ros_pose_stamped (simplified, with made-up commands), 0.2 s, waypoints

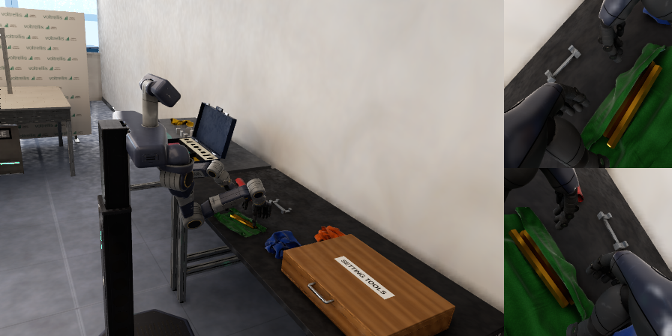R 518 -78 898, 0 0 -100, 72 70 0, 80, tips 15 -1 124, 21 94 125, 4 95 125, -13 95 121, -27 92 108. L 469 67 898, 0 0 -100, -99 10 0, 80, tips 15 1 125, 21 -94 126, 4 -94 125, -12 -94 122, -28 -96 107. Base. Camera -312 -1577 1799, 43 83 -35, 90 -43 8
right_pose: {position: {x: 0.5178, y: -0.0781, z: 0.8981}, orientation: {x: 0.390, y: 0.921, z: 0.001, w: 0.002}}
right_gripper: {position: 0.0805}
right_thumb: {thumb_x: 0.0149, thumb_y: -0.0011, thumb_z: 0.1244}
right_index: {index_x: 0.0212, index_y: 0.0943, index_z: 0.1254}
right_middle: {middle_x: 0.0040, middle_y: 0.0946, middle_z: 0.1252}
right_ring: {ring_x: -0.0128, ring_y: 0.0949, ring_z: 0.1213}
right_little: {little_x: -0.0268, little_y: 0.0917, little_z: 0.1082}
left_pose: {position: {x: 0.4694, y: 0.0669, z: 0.8981}, orientation: {x: -0.670, y: 0.742, z: 0.001, w: 0.001}}
left_gripper: {position: 0.0799}
left_thumb: {thumb_x: 0.0150, thumb_y: 0.0010, thumb_z: 0.1245}
left_index: {index_x: 0.0210, index_y: -0.0941, index_z: 0.1256}
left_middle: {middle_x: 0.0040, middle_y: -0.0939, middle_z: 0.1255}
left_ring: {ring_x: -0.0124, ring_y: -0.0945, ring_z: 0.1218}
left_little: {little_x: -0.0277, little_y: -0.0957, little_z: 0.1067}
base: {forward: 0.0000, left: 0.0000, turn_left: 0.000}

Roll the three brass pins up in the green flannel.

right_pose: {position: {x: 0.5179, y: -0.0779, z: 0.8935}, orientation: {x: 0.390, y: 0.921, z: 0.001, w: 0.002}}
right_gripper: {position: 0.0800}
right_thumb: {thumb_x: 0.0150, thumb_y: -0.0010, thumb_z: 0.1244}
right_index: {index_x: 0.0211, index_y: 0.0939, index_z: 0.1253}
right_middle: {middle_x: 0.0041, middle_y: 0.0944, middle_z: 0.1249}
right_ring: {ring_x: -0.0127, ring_y: 0.0944, ring_z: 0.1216}
right_little: {little_x: -0.0276, little_y: 0.0953, little_z: 0.1062}
left_pose: {position: {x: 0.4685, y: 0.0668, z: 0.8935}, orientation: {x: -0.670, y: 0.742, z: 0.001, w: 0.001}}
left_gripper: {position: 0.0798}
left_thumb: {thumb_x: 0.0150, thumb_y: 0.0009, thumb_z: 0.1246}
left_index: {index_x: 0.0210, index_y: -0.0943, index_z: 0.1255}
left_middle: {middle_x: 0.0040, middle_y: -0.0932, middle_z: 0.1253}
left_ring: {ring_x: -0.0124, ring_y: -0.0942, ring_z: 0.1217}
left_little: {little_x: -0.0274, little_y: -0.0959, little_z: 0.1067}
base: {forward: 0.0000, left: 0.0001, turn_left: 0.000}
